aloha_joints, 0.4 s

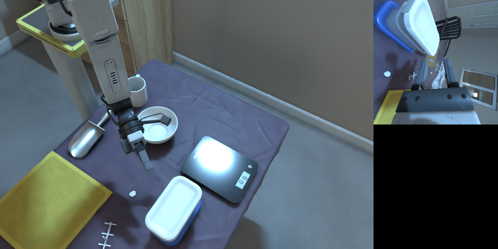R joints 23 57 123 6 -66 90, 543 -207 886, 79 -45 -41, 35 -21 91, 33. Camera 806 -425 1557, -31 48 -82, 84 55 1
[0.407, 1.000, 2.149, 0.107, -1.156, 1.576, 0.48]

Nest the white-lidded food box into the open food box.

[0.407, 0.972, 2.167, 0.108, -1.132, 1.572, 0.48]
